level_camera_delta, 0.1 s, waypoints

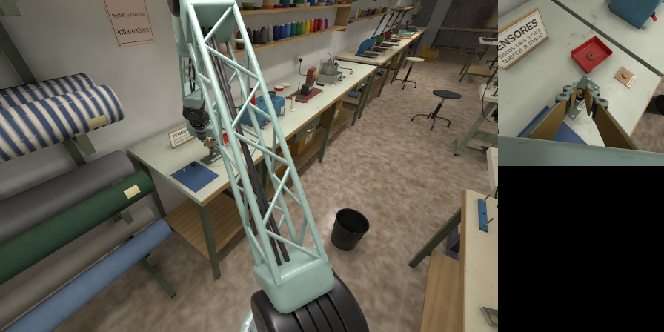R -204 639 984, 5 86 51, 100 0 -9, 21. Camera 1607, 0 62 78, 100 0 0

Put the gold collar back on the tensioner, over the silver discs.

R500506500499500500496
